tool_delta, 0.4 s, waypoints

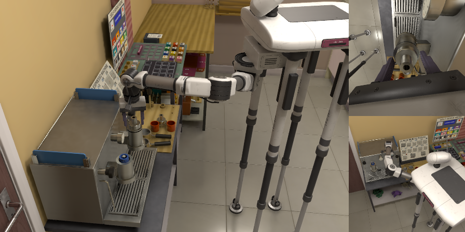R -183 897 1234, -1 100 0, -99 -1 -16, 63. Base. Camera 1211, 0 57 82, 100 0 0

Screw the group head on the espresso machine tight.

R500500508500501413460 B500500500
